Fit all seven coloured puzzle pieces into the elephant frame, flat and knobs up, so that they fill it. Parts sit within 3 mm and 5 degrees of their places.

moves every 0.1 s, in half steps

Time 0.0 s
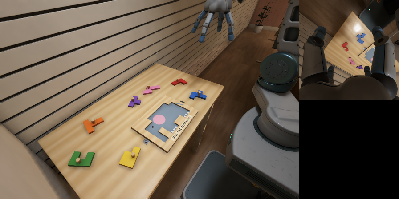C541 R571558433500600500432500427160t500407658i593500658m500593658r407500658e612501379

Rt500501500i499500500m500499500r501500500
R496506502500502500500t500512500i488500500m500488500r512500500e511506518
R489518503500506500500e519518536
R480538507500512500500t500511499i489500499m500489499r511500499e514538552
R466560508499520502500t500510499i490500499m500490499r510500499
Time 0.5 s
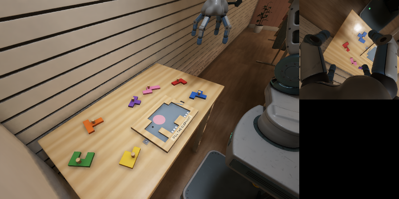C541 R568563434501600500428501431142t500420657i581500658m500581658r419500658e615505385

R456578509499526502500t500511500i489500500m500489500r511500500
R447592512499530502500t500513500i488500500m500488500r512500500
R442598513499532502500t500513500i488500500m500488500r512500500
R441600515501532503500t500512500i488500500m500488500r512500500
R442600513502532501500t500512500i488500500m500488500r512500500
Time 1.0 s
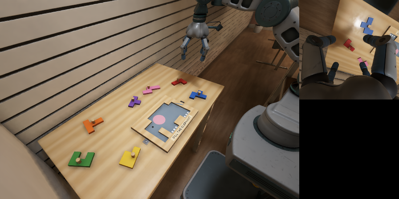C541 R554587438500600500412500453106t500439657i564500658m500564658r436500658e607528395

R444600514502534501500t500512500i488500500m500488500r512500500
R444596514502532501500t500512500i488500500m500488500r512500500
R446592513502530501500t500512500i488500500m500488500r512500500
R455588511501524503500t500512500i488500500m500488500r512500500
R469590510501518503500t500512500i488500500m500488500r512500500
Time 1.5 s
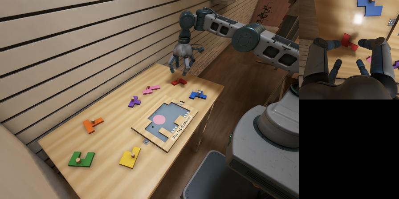C541 R541612441500600499403500477070t500458657i547500658m500547658r453500658e596552400

R484576507502510501500t500512500i488500500m500488500r512500500
R492548502502504501500t500512500i487500500m500487500r513500500
R496520500t500512500i487500500m500487500r513500500
R500506500t500505500i487500500m500487500r513500500
Rt500505500i494500500m500494500r506500500
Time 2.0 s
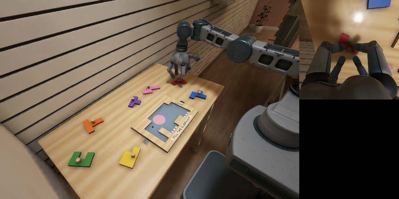C541 R539621441500600500402500481036t500473658i528500658m500528658r472500658e595564401

Ri494500500m500494500r506500500
Rt500506498i494500497m500494497r506500497
Rt500501499i498500499m500498499r502500499
R500510500t500500501i499500500m500499500r501500500
R500522500t500498501
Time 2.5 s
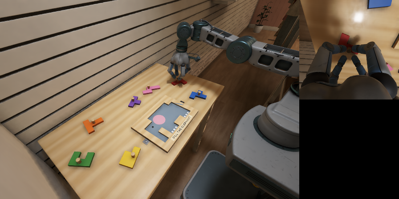C541 R539622441500600500402500481029t500476657i524500657m500524657r476500657e595565401

R500526500
R500522500
R500514500
hold
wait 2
Rt500505500i495500500m500495500r505500500
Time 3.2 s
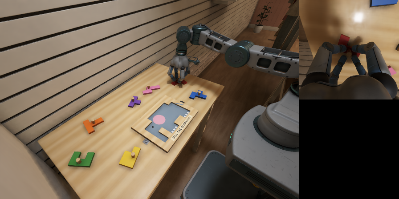C541 R539626441500600500402500481029t500476657i524500657m500524657r476500657e595570401

hold
Rt500505500i495500500m500495500r505500500
Rt500505500i495500500m500495500r505500500
Rt500505500i495500500m500495500r505500500
Rt500505500i495500500m500495500r505500500
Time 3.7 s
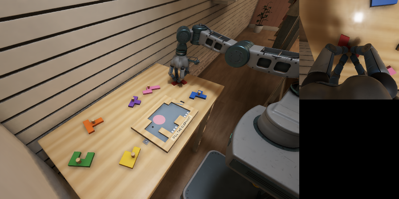C541 R539626441500600500402500481015t500483658i517500657m500517657r483500657e595570401

Rt500505500i495500500m500495500r505500500
Rt500503499i495500498m500495498r505500498
Rt500509494i485500491m500485491r514500491
Rt500515490i476500485m500476485r524500485
R500494500t500517489i474500483m500474483r526500483
R500478500i475500484r525500484
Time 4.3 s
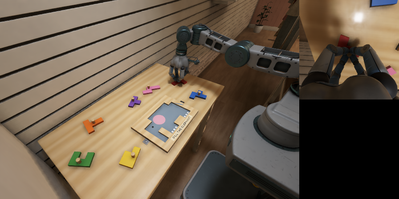C541 R539626441500600500402500481009t500486656i514500657m500515657r486500657e595569401

R500462500t500516491
R500450500
R500454500
R500470500
R500486500
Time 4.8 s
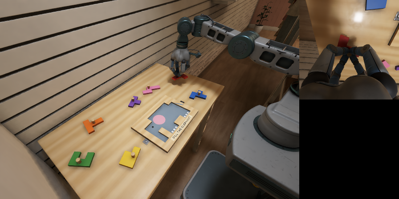C541 R539615441500600500402500481009t500486656i514500657m500514657r486500657e595559401

hold
hold
hold
R494492485500492500500
R487484465500482500500
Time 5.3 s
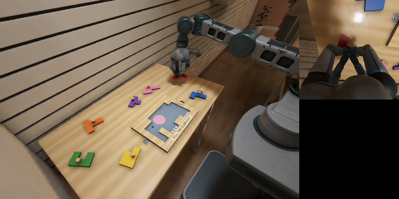C541 R538614439500600500403500477009t500486656i514500657m500514657r486500657e595558400

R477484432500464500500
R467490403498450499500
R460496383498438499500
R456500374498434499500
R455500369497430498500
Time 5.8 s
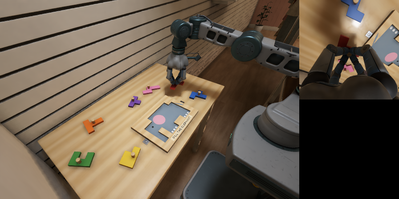C541 R529612412500600500426500433009t500486656i514500657m500514657r486500657e591556389

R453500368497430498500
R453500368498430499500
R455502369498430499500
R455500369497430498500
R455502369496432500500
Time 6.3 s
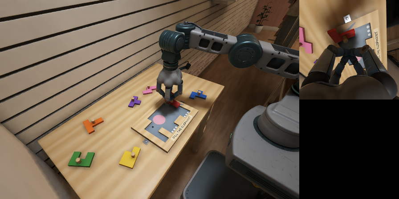C541 R517612377502600499481499402001t500490654i510500655m500510655r490500654e580555376

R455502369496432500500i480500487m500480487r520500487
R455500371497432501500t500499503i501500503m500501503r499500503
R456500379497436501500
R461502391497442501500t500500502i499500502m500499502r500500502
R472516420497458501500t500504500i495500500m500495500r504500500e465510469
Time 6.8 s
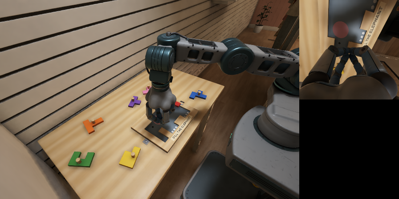C541 R506613346502600498538497407005t500488658i512500658m500512658r488500658e565554365

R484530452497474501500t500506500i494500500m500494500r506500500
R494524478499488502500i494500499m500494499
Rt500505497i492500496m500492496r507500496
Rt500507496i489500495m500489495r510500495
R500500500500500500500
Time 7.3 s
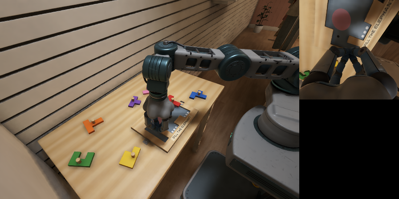C541 R504617341502600498545497411002t500490659i511500659m500511659r489500659e563558362

R500498500t500505498i493500496m500493496r507500497
R500492500t500497499i502500498m500502498r498500498
R502484505500502500500t500487500i511500498m500511498r489500499
R505480512500506500500t500486500i513500499m500513499r487500499
R515482534500514500500t500490499i511500499m500511499
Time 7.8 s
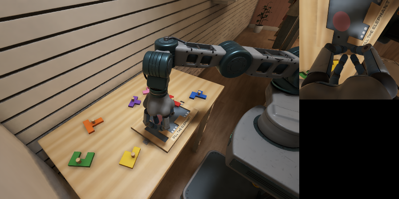C541 R505613343502600498543497410024t500478658i520500658m500520658r479500658e563556362

R527486561502524501500
R536492587502536501500
R542498604503544499500
R548500614503548499500
R549500617503548499500
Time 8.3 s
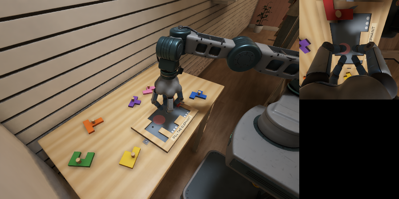C541 R515612368501600499507499400029t500476657i524500657m500524657r476500658e575555370

R547500612502546501500
R543502602502542501500
R534512581503534499500
R524526555501522498500
R511528529500512500500
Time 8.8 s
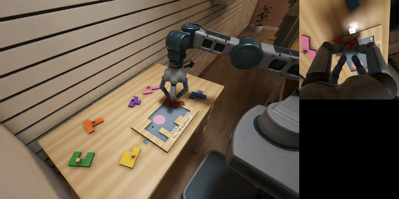C541 R525616390501600500477500403029t500476657i524500657m500524657r476500658e585558378

R505518512
hold
R498502499
hold
hold
hold
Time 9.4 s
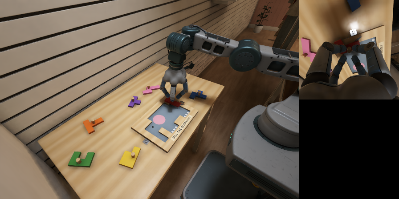C541 R525617390500600500476500403029t500476657i524500657m500524657r476500658e585561379

R500512500501500498500
R500524500
R498528499
R498522499
R500512500
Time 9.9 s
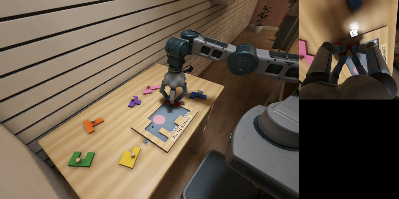C541 R524622390501600501476501403029t500476657i524500657m500524657r476500658e585566379

hold
hold
hold
Rt500504500i495500500m500496500r506500499
hold
Rt500504500m500496500
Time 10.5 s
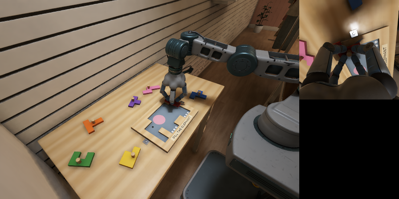C541 R525623390501600501476501403024t500479657i521500657m500522657r479500657e585566379

Rt500504500i495500500m500495500r505500500
Rt500504500i495500500r504500500
Rt500504500i495500500m500495500r504500500
Rt500504500i495500500m500495500r505500500
Rt500504500i500500499m500495500r499500500
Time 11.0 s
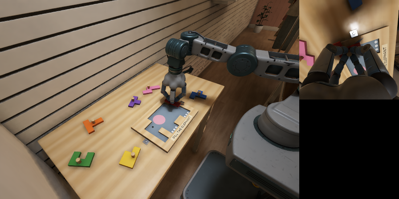C541 R525622390501600501476501403014t500484657i516500658m500517658r484500658e585566379

Rt500502499i495500498m500496498r504500498
Rt500508495i484500492m500486492r515500492
Rt500514491i475500485m500477485r524500485
Rt500516490i473500483m500474483r526500483
R500492500m500475484
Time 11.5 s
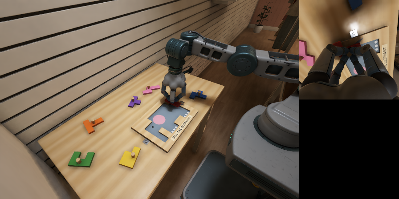C541 R525623390501600501476501403010t500486656i514500657m500514657r486500657e585566379

R500476500
R500460500t500515492r525500485
R500450500
R500456500
R500472500
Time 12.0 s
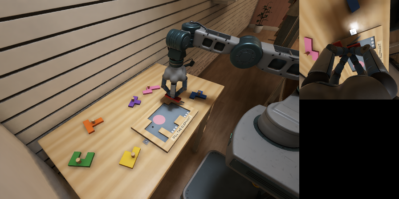C541 R525613390501600501476501403009t500486656i514500657m500514657r486500657e585557379

R500488500
hold
hold
hold
R493500484
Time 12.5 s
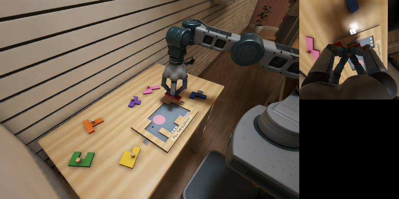C541 R524612390501600501476501403009t500486656i514500657m500514657r486500657e585555379

R483500461
R469500425
R456500395497500501500e478500446
R447502371e464500441
R444502363e458502440
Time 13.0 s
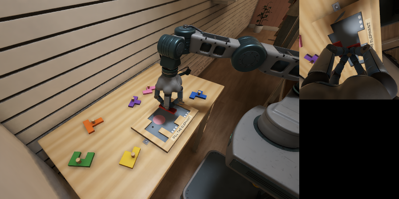C541 R514611365501600499476500403009t500486656i514500657m500514657r486500657e579555369

R444500367499500502500e455502445
R453508379499502502500
R465514411
R478532446
R490540476
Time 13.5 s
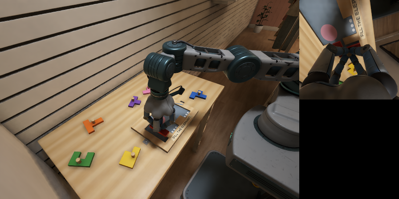C541 R504616341501600499475499403009t500486656i514500657m500514657r486500657e569558358

R497542494
R500528500499500502500
R499514502
hold
hold
hold
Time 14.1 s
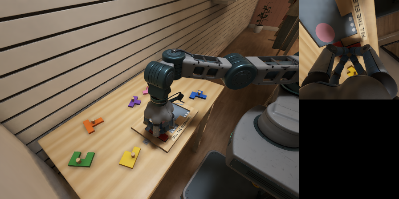C541 R504622341500600499475499403009t500486656i514500657m500514657r486500657e569565358

R502502501
R500504500
R500506500
R500508500
R501510498
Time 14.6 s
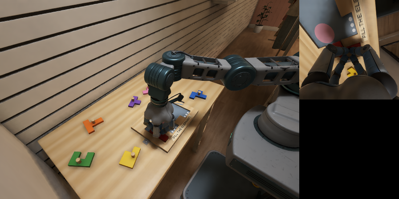C541 R504623341500600499475499403009t500486656i514500657m500514657r486500657e569566358

R501508498
R501508498
hold
R500502500
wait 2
Rt500507497i486500493m500487493r513500493
Rt500499500i499500500m500499500r499500500
Rt500498500i502500500m500502500r498500500
R500502500t500496500i504500500m500504500r496500500
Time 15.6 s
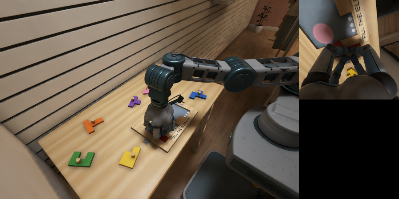C541 R504624341500600499475499403013t500484657i516500658m500516658r484500657e569568358

Rt500493500i508500500m500508500r493500500
Rt500492501i509500500m500509500r492500500
Rt500495501i506500500m500506500r494500500
Ri502500500m500502500r497500500
hold
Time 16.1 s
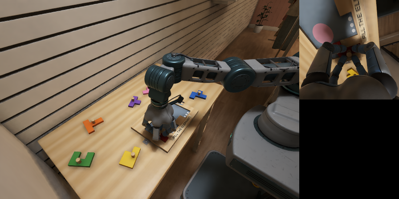C541 R504625341500600499475499403029t500476657i524500658m500524657r476500657e569568358

Re488504509
Re478500515
Re475502516
R502498501e476500514
R500488500
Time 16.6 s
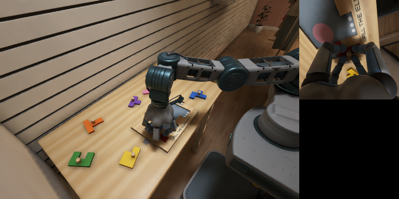C541 R504625341499600499475499403029t500476657i524500658m500524657r476500657e564569361

R500476500
R493454501500496500500
R481440505500492500500
R451450514501484503500
R419472521501474503500
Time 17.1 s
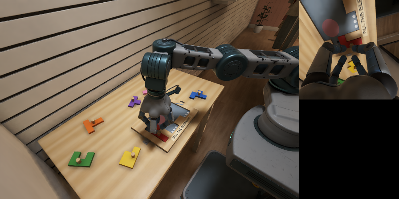C541 R500614342499600499481499402029t500476657i524500658m500524657r476500657e559558363

R390488528502462505500
R372496531503456506500
R365500532505454507500
R362502532506454510500
R367500533506454510500
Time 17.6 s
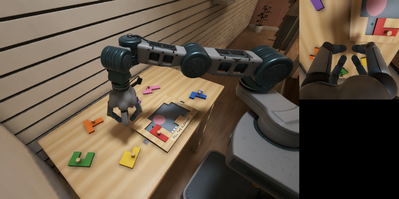C541 R467612350495600500520501402029t500476657i524500658m500524657r476500657e531559367

R373500534507456508500
R385500529507462508500
R398500525507466508500
R408498524507470508500
R430506518505478507500e451528461
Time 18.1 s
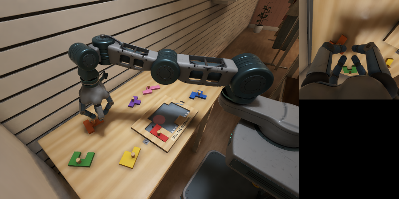C541 R438612358491600501551505414029t500476657i524500658m500524657r476500657e509561361

R460514510504488505500
R477516503504494505500e480530461
R479516504502496504500e488524424
R486518501502494504500e505518413
R492516502503494502500e509518427
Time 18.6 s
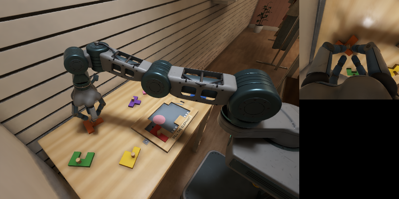C541 R430616359489599500558507419029t500476657i524500658m500524657r476500657e505565347

R491516511505496503500e503522458
R491518508e498524476
R494518503503498502500e499526481
R497512501
hold
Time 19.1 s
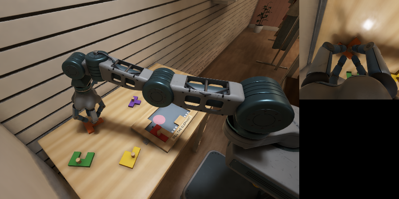C541 R429621360488599502560509421029t500476657i524500658m500524657r476500657e505567341

hold
hold
hold
R500512500
R500522500e501508489
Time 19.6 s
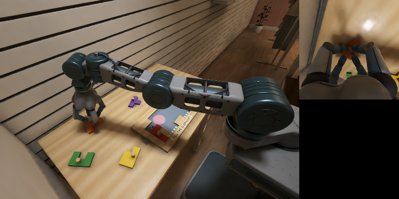C541 R429621360487599502560509421029t500476657i524500658m500524657r476500657e505569341

R500526500e502506488
R503520499e500504491
R502512501e500508496
R500504500e500500496
R500500500e498500499
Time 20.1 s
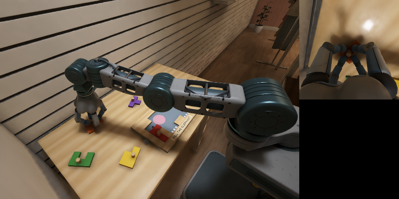C541 R429626360488599502560509421029t500476657i524500658m500524657r476500657e506570339

hold
hold
Rt500505500i495500500m500495500r504500500
hold
Rt500505500i495500500m500495500r504500500
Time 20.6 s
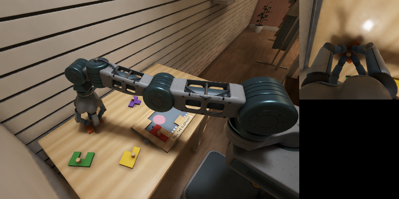C541 R429626360488599502560509421022t500480658i521500658m500521657r478500657e506570339

Rt500505500i495500500m500495500r504500500
Rt500505500i495500500m500495500r504500500
Rt500505500i495500500m500495500r504500500
Rt500501500i495500500m500498500r505500500
Ri499500499m500500499r505500500
